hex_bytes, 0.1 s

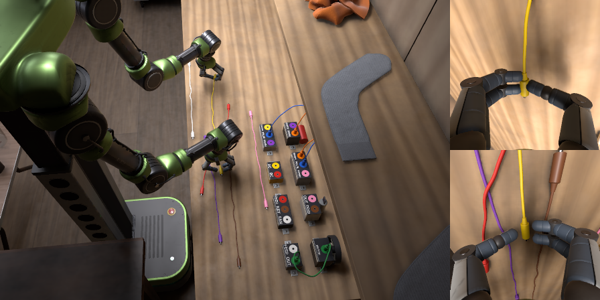R -21 1270 775, 15 99 -2, 97 -14 19, 21, tips 0 -19 130, 12 18 131, -12 18 130. L -49 1247 1281, 37 93 -3, -90 37 22, 4, tips 0 10 125, 12 -11 130, -12 -11 130. Base. Camera 1284, 0 82 57, 100 0 0

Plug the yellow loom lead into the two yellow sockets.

7F77FC81F800800800D65800800800800800800800800800800800800800800800FFF800800800800800800800800800800800800
